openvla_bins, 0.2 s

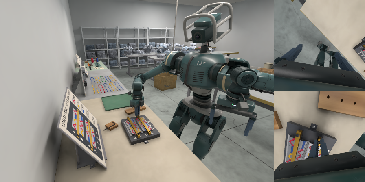R 3 162 963, 0 93 37, 57 -31 76, 9. L 367 143 546, 0 93 38, -80 -23 55, 110. Base. Camera 574, 0 -92 -38

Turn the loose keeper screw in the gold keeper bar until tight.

128 124 127 129 128 128 51 128 128 128 128 128 128 255 128 128 128
